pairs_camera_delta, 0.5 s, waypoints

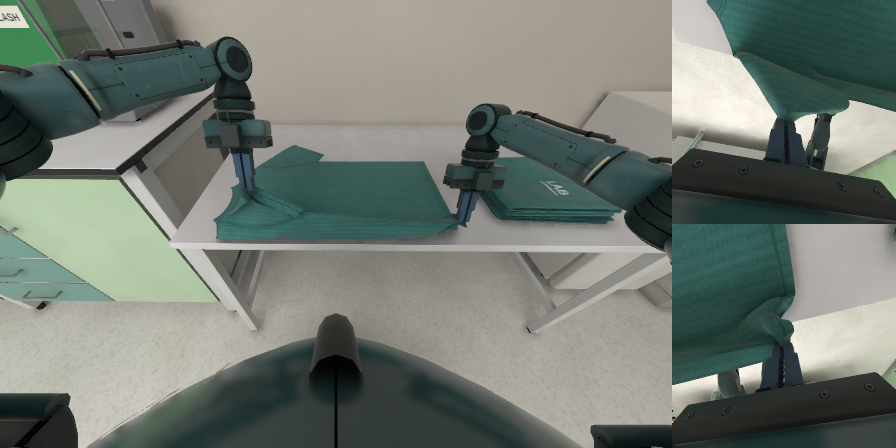R 307 -19 544, -1 91 42, 100 1 -1, 4. L -182 -81 465, 0 92 40, 100 0 -1, 3. Base. Head 0 46. Camera 463, 0 -70 -72

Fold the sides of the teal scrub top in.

R: position x=+1 y=-9 z=+7 rotation rx=-3.2 ry=-0.1 rz=+0.1 grip=-2 | L: position x=+1 y=-24 z=+21 rotation rx=-3.1 ry=+0.2 rz=+0.3 grip=-2 | base forward=+0 left=+0 turn_left=+0.0
